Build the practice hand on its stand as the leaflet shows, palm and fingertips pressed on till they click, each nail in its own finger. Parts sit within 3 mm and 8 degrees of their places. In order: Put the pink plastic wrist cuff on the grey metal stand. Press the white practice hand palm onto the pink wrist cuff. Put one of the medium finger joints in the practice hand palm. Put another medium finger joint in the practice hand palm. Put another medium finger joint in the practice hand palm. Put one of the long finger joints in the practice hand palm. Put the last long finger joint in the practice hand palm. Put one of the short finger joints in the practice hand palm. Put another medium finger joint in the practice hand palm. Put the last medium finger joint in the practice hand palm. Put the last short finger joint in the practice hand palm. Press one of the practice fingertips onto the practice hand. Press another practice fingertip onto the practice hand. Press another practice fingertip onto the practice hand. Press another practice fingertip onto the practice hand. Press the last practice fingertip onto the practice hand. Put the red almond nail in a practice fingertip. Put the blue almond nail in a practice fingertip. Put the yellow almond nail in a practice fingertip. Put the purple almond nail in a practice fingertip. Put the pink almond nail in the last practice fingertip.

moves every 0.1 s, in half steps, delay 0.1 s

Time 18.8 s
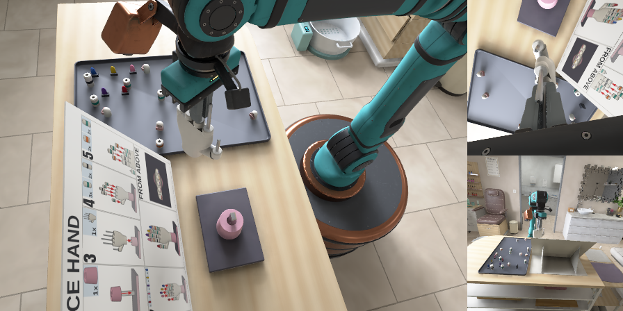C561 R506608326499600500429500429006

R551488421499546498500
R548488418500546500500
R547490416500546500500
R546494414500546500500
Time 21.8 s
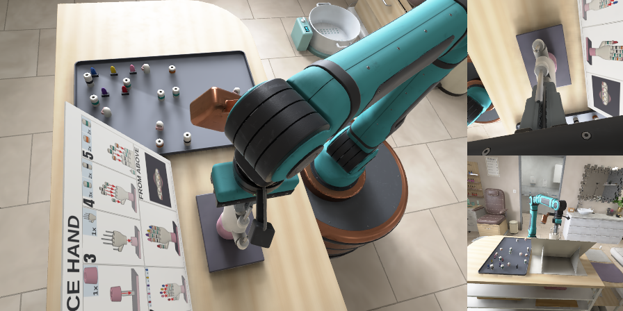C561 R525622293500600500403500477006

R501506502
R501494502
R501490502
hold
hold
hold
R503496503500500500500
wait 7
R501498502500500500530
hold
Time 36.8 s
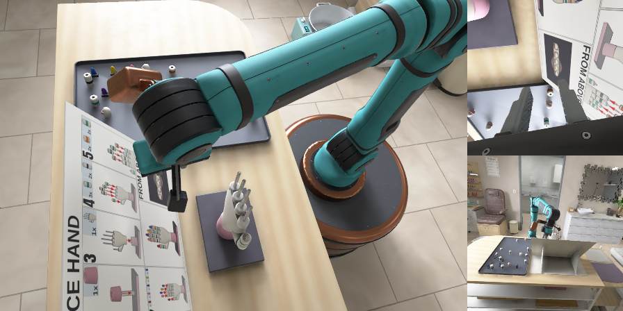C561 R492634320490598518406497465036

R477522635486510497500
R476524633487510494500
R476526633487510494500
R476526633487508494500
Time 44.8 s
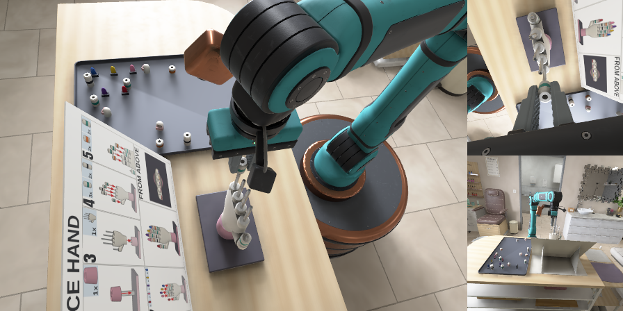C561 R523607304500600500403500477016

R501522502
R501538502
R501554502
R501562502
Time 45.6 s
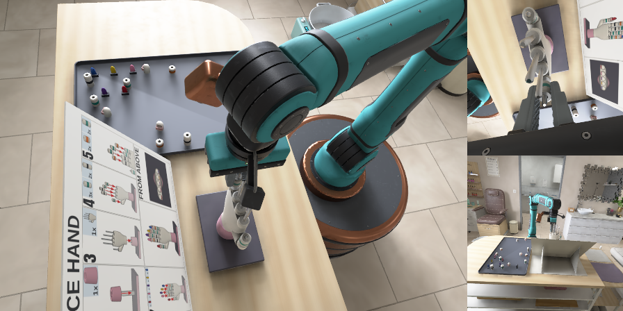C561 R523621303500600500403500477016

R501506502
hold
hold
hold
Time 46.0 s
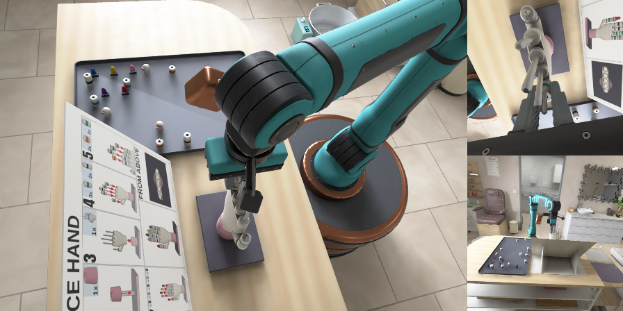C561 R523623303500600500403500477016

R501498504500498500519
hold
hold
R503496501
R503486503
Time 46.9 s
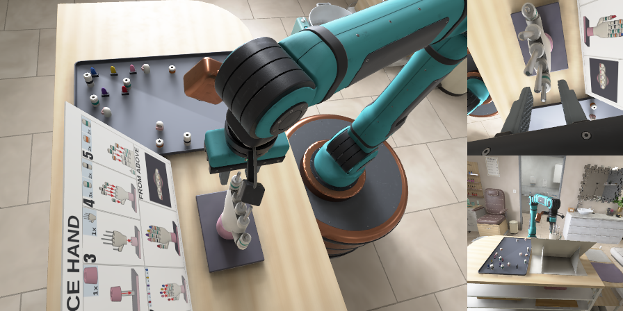C561 R522619306500600500403500477035

R475482608
R460506614
R445522613
R432530609
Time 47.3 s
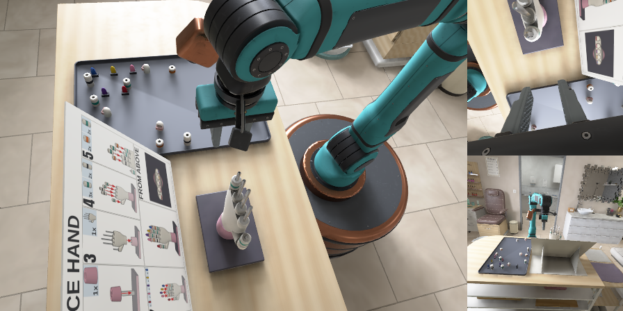C561 R517616323500600499403500477035

R424536604
R419538602
R417540598
R415542597
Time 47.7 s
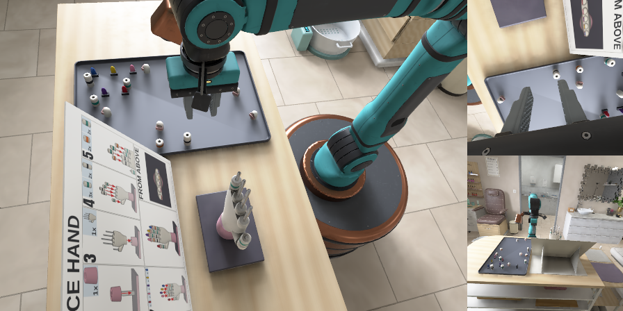C561 R504622340501600499403500476035

R414542595
R413544593
R413544593
R413546591
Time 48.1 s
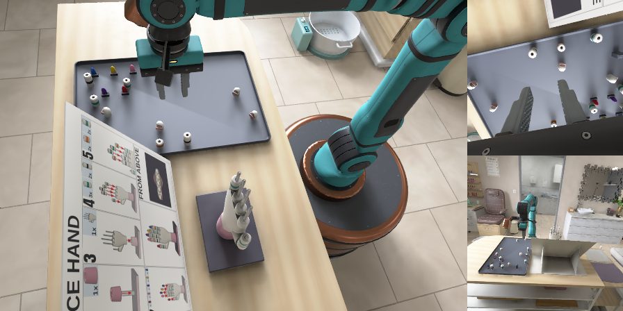C561 R489630356501600499403500476035

R413546591
R412548589
R414550588
R415554586
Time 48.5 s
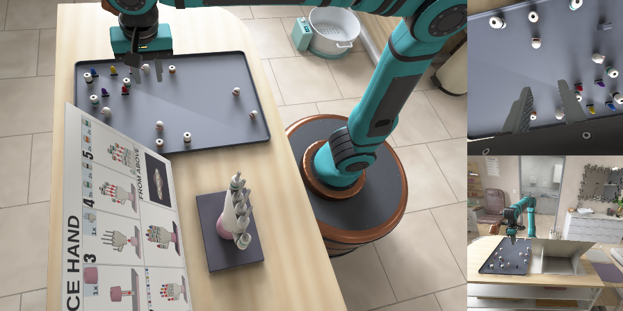C561 R474638371501600500403500476035

R419556584
R428560575
R444558560
R462552540
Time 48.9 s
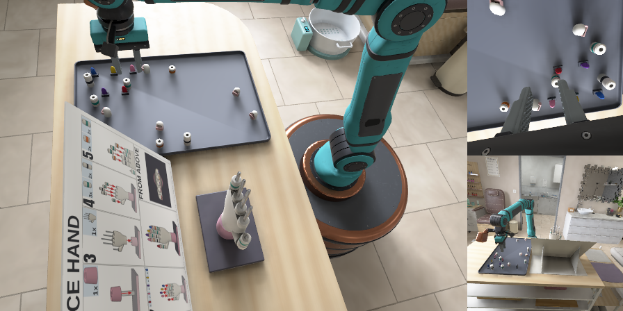C561 R460648385501600500403500476035

R481542522
R492528507
hold
hold
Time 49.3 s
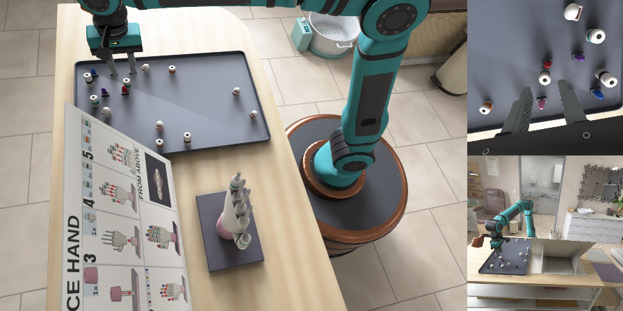C561 R456655389500600500403500476035

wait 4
R503496497
hold
hold
hold
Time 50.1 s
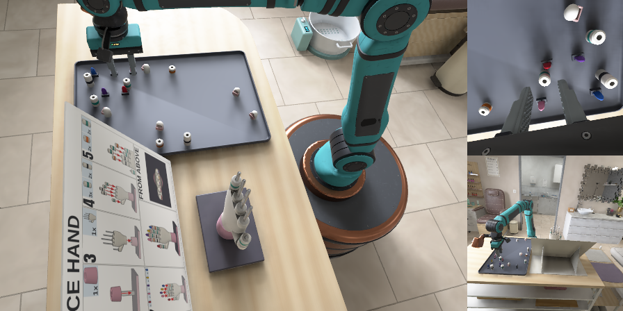C561 R456655389500600500403500477035

R503516497501502502500
R503536497
R504548499
R504546499
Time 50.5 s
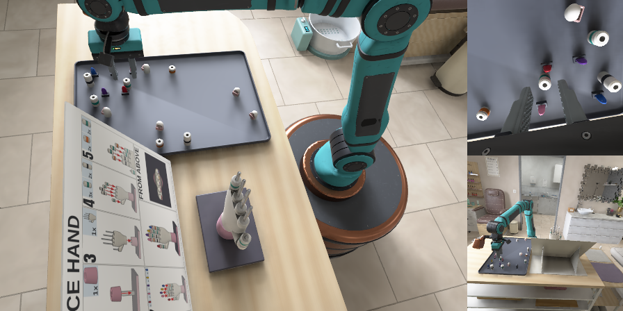C561 R456659388499600500403500477035

R502532499
R504522499
hold
hold
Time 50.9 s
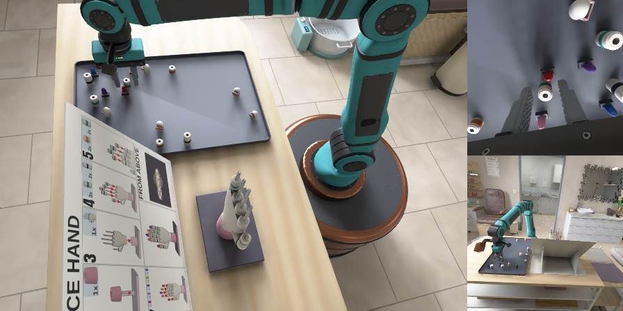C561 R456665388500600500403500477035

hold
R502496499500500500474
hold
hold
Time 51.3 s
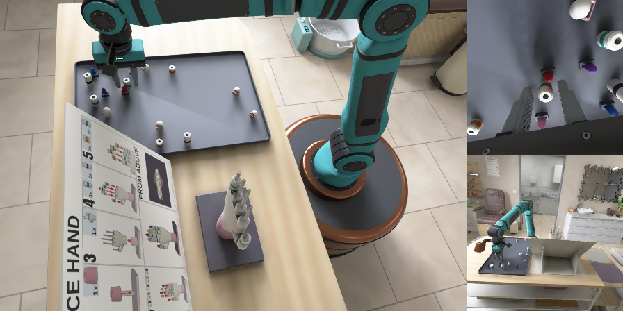C561 R456665388500600500403500477023

hold
R502494499
R502478499
R503456497
R504430494
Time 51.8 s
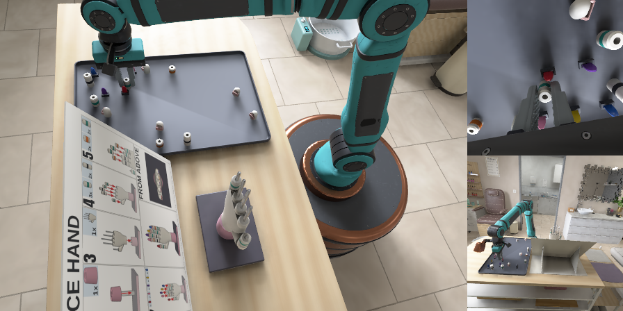C561 R456665389500600500403500477017

R510416488
R524410467
R543410445
R560414421
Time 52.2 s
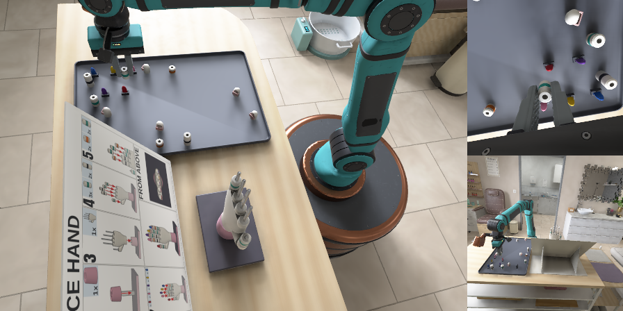C561 R458652387499600500403499477017

R568420410
R572430402
R573434399
R577438398
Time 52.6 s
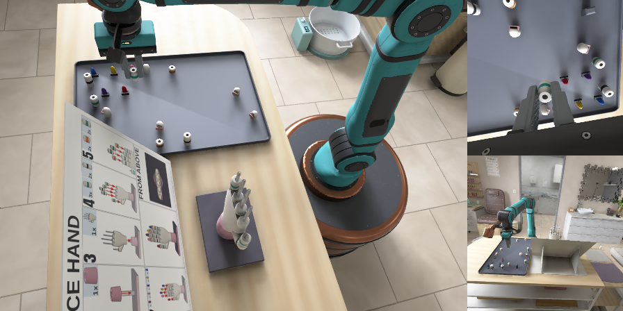C561 R468639373499600501403499477017

R577438398
R577440398
R577442398
R579444397
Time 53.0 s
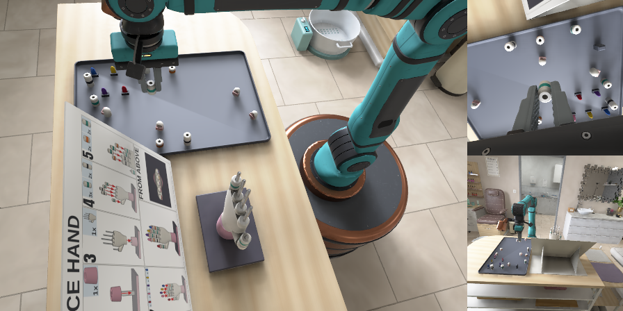C561 R481628355499600501403499477017

R579444397
R578444395
R576444396
R576444396
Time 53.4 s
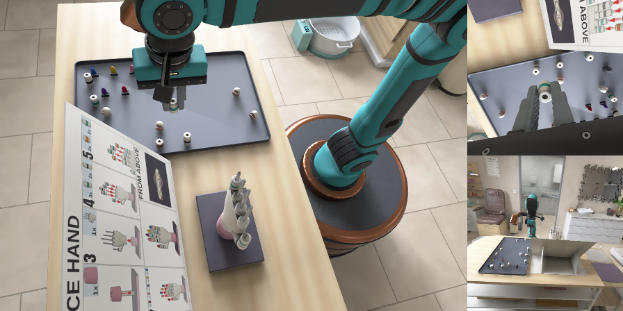C561 R496618336499600501403499478017

R577444398
R579446397
R577448398
R575452399
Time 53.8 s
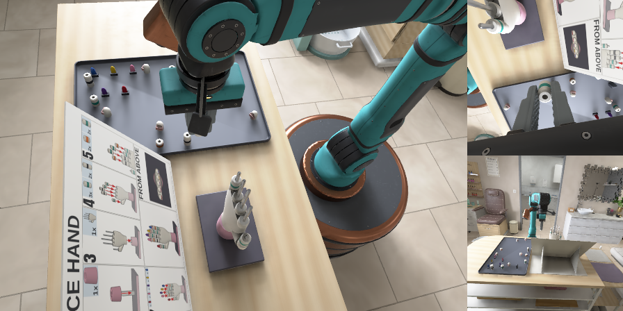C561 R507610320499600501403499478017

R573456404
R563464418
R552474433
R533488457
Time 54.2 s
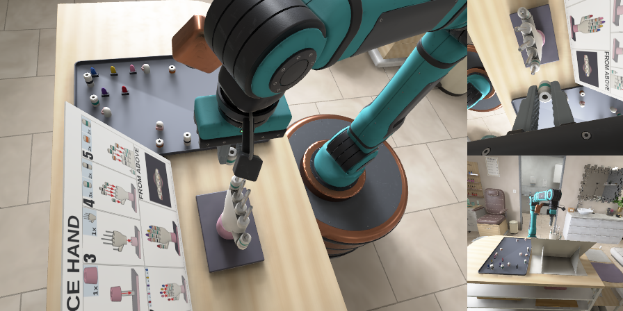C561 R519602304499600501403499477017

R520498473
R509504490
hold
hold
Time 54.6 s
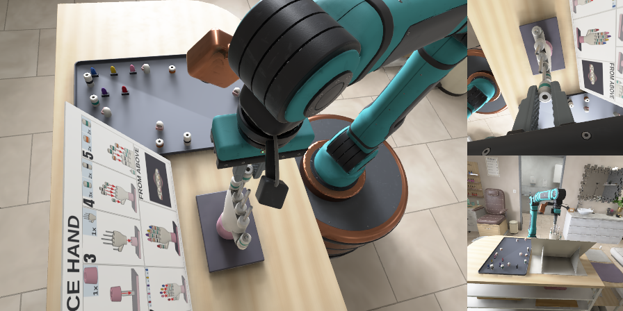C561 R524602298500600500403500477017

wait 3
R501496504
R500498506
hold
R501498504
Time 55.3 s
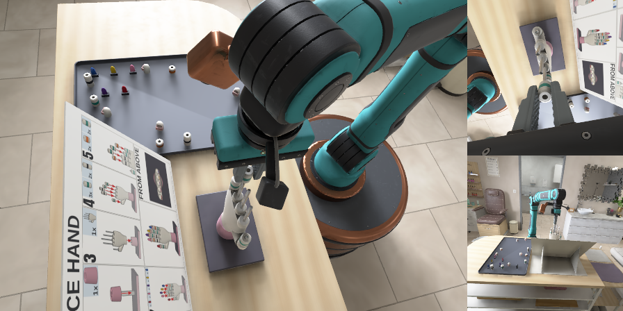C561 R524602298500600500403500477017

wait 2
R503504501
R504510500
R504518500
R503526501
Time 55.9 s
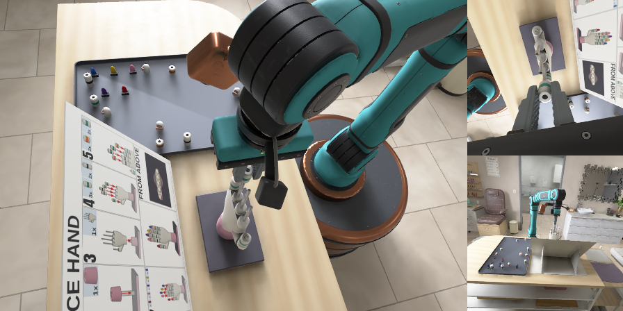C561 R524603298500600500403500477017

R503544501
R501560502502500499500
R503570503
R501568502
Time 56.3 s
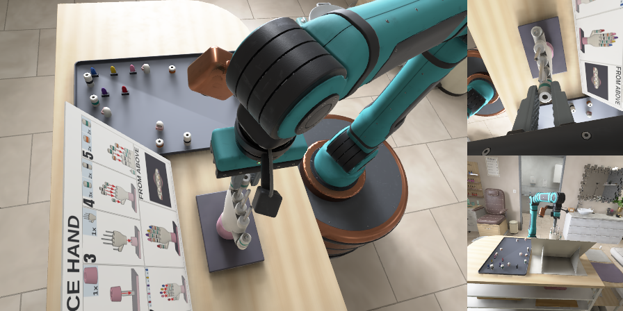C561 R524610298500600500403500477017

R501554502
R501536502
R501518504
hold
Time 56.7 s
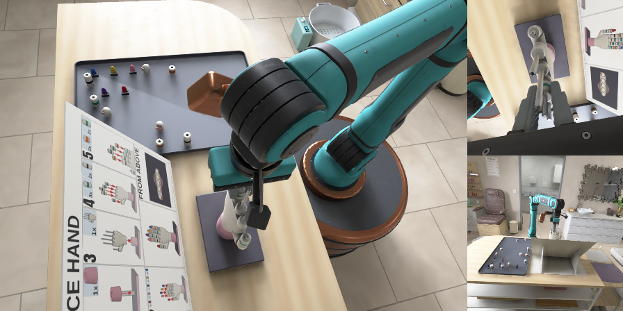C561 R524620298500600501403500477017

hold
R503498501
hold
R503498501500500500518
hold
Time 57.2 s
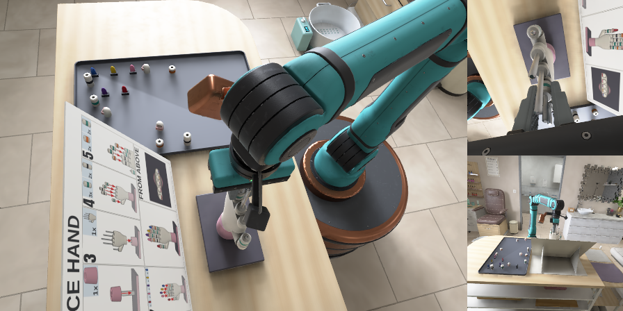C561 R524621298500600501403500477017

hold
hold
R501494502
R500478506
R499462513
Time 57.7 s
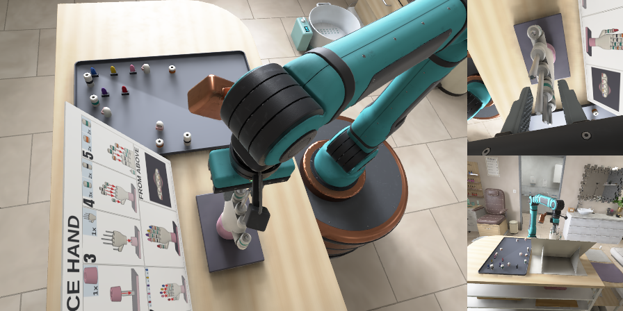C561 R524621298500600501403500477035

R495458536
R487470563
R481496591
R477522609
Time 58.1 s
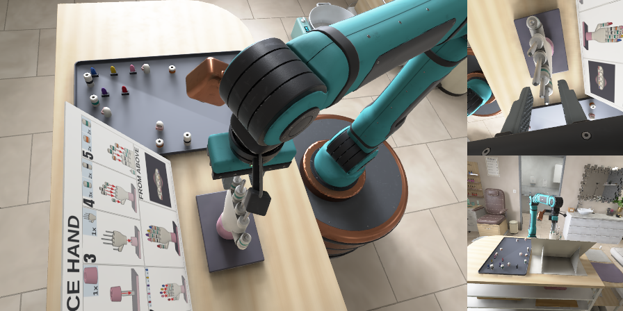C561 R523616303500600501403500477035

R477544618
R475556619
R472562618
R467562615
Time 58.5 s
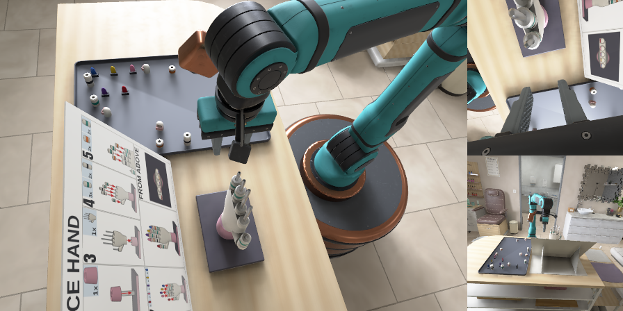C561 R518623324500600501403501477035

R458560610501500502500
R449554603
R439544581
R432538558
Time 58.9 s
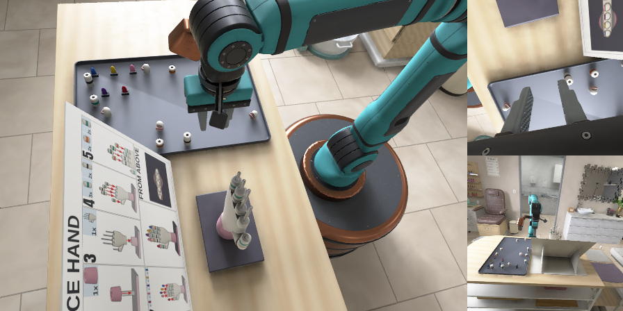C561 R511632340500600500403500477035

R438554534
R450574521
R470588511
R485584506
